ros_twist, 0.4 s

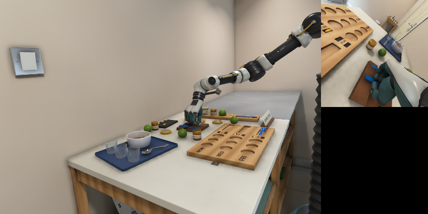R 442 -586 14, 0 0 -100, 99 16 0, 0, tips 17 35 106, 19 55 107, 7 43 71, -10 40 63, -21 40 57. Base. Camera 1246 34 316, -66 -73 -18, -73 68 -7

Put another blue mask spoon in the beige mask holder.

twist: {linear: {x: -0.019, y: 0.084, z: 0.039}, angular: {x: 0.03, y: -0.02, z: -0.59}}
gripper: {position: 0.000}
thumb: {thumb_x: 0.000, thumb_y: 0.000, thumb_z: 0.000}
index: {index_x: 0.000, index_y: 0.000, index_z: 0.000}
middle: {middle_x: 0.000, middle_y: 0.003, middle_z: -0.003}
ring: {ring_x: 0.000, ring_y: 0.001, ring_z: -0.003}
little: {little_x: -0.001, little_y: 0.003, little_z: -0.005}
cmd_vel: {linear: {x: 0.000, y: 0.000}, angular: {z: 0.000}}
